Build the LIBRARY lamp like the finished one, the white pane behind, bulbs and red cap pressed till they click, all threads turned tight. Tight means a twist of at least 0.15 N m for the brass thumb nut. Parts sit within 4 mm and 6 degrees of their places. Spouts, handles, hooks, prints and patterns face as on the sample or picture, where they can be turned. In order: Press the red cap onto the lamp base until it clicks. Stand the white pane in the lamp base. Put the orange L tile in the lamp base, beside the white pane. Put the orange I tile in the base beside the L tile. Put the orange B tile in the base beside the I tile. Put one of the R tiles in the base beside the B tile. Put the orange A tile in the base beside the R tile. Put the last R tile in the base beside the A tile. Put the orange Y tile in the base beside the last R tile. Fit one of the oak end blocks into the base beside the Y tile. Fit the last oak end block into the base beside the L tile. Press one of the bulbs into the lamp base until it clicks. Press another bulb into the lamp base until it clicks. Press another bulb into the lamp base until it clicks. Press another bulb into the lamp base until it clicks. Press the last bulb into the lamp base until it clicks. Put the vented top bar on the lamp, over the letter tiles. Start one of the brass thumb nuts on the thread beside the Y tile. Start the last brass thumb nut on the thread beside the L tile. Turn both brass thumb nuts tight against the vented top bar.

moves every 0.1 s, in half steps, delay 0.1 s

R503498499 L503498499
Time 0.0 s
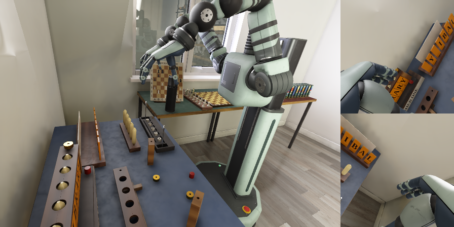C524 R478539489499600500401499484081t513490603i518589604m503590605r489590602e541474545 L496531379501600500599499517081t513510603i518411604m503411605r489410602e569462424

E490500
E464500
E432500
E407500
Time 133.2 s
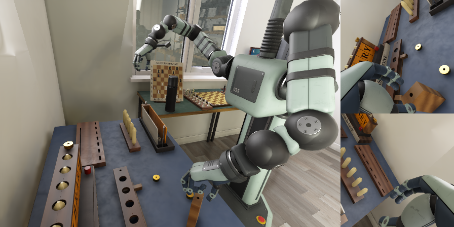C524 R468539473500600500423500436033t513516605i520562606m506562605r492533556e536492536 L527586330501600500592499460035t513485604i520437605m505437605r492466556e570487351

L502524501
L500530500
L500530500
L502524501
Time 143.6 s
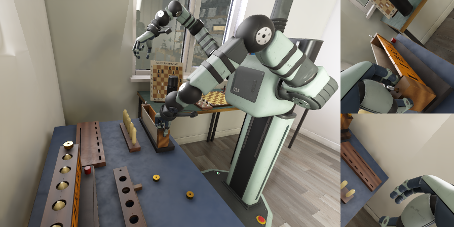C524 R468524473500600500410500457033t513516605i520562606m506562605r492533556e537484531 L503593409500600501539501408022t513476605i518443606m504442607r492466556e555493376

Lt500507499i501494499m501495499
Li502497500m501498499
Lt500502500i502500500
L503496499
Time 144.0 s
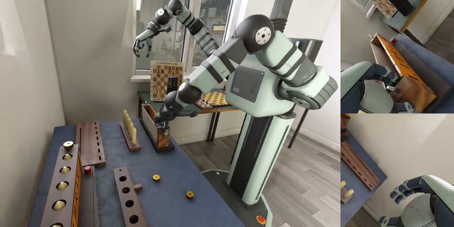C524 R468523473500600500409500458033t513516605i520562606m506562605r492533556e536484530 L503593409500600501539501408034t513483605i518437605m504437606r492466556e555493376

L502484501
L502468501501498503500m501500500
L497444501499492502500
L490424503500482500500
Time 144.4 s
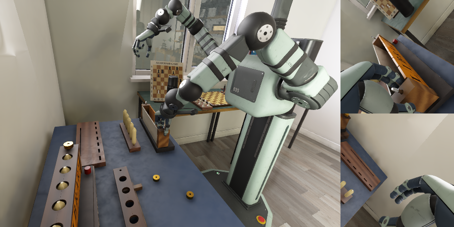C524 R468523473500600500410500457033t513516605i520562606m506562605r492533556e536484530 L503590409500600501539501408034t513484605i520438605m505437606r492466556e556491376

L465416509500466500500
L440420516500452500500
L421432522501442498500
L411444525501440498500e493504527
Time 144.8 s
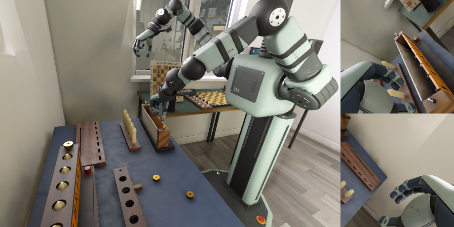C524 R468523473500600500410500457033t513516605i520562606m506562605r492533556e536484530 L495573411500600500560500420034t513484605i520438605m506437606r492466556e562481380

L410454522500444500500e483520520
L418460519500452500500e476530521
L438470515500466500500e477532519
L459480509500480500500e481528513
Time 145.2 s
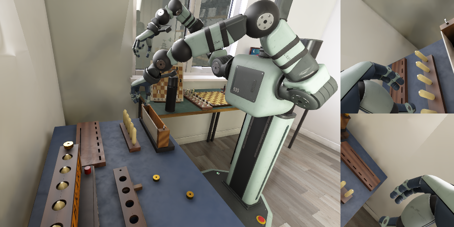C524 R468523473500600500410500457033t513516605i520562606m506562605r492533556e536484530 L476563416501600500587499451034t513484605i520438605m506437606r492466556e559484386

L482490504e487518506
L496496501499498502500
hold
L504498499
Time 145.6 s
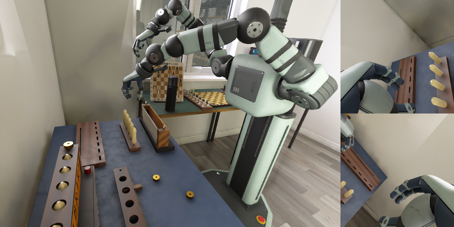C524 R468523473500600500410500457033t513516605i520562606m506562605r492533556e536484530 L470561418501600500591499459034t513484605i520438605m506437606r492466556e557488387

hold
L503498499e495508490
Le494512481
L503500497e493514478
